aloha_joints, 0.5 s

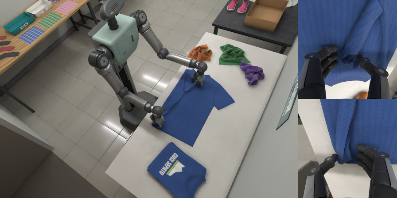R joints 11 0 5 91 -4 -112 1, 488 -256 830, -17 1 -99, 98 -2 -17, 47, tips 0 -33 145, 23 32 146, 0 32 147, -23 32 146. L joints 29 0 3 66 -10 -104 6, 593 244 830, -15 0 -99, -99 0 15, 47, tips 0 33 145, 23 -32 146, 0 -32 147, -23 -32 147. Torso joints 834. Base. Camera 971 -744 2266, -39 38 -84, 83 54 -14
[0.508, 0.001, 0.059, 1.152, -0.166, -1.813, 0.112, 0.37, 0.000, 0.033, 0.145, 0.023, -0.032, 0.146, 0.000, -0.032, 0.147, -0.023, -0.032, 0.147, 0.197, -0.009, 0.081, 1.592, -0.073, -1.958, 0.015, 0.37, 0.000, -0.033, 0.145, 0.023, 0.032, 0.146, 0.000, 0.032, 0.147, -0.023, 0.032, 0.146, 0.834, 0.000, 0.000, 0.000]

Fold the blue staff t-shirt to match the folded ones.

[0.497, 0.004, 0.052, 1.176, -0.166, -1.748, 0.115, 0.38, 0.000, 0.034, 0.145, 0.023, -0.033, 0.146, 0.000, -0.032, 0.147, -0.023, -0.032, 0.147, 0.177, -0.012, 0.084, 1.625, -0.074, -1.880, 0.013, 0.38, 0.000, -0.034, 0.145, 0.023, 0.032, 0.146, 0.000, 0.032, 0.147, -0.023, 0.032, 0.147, 0.834, 0.000, 0.000, 0.000]
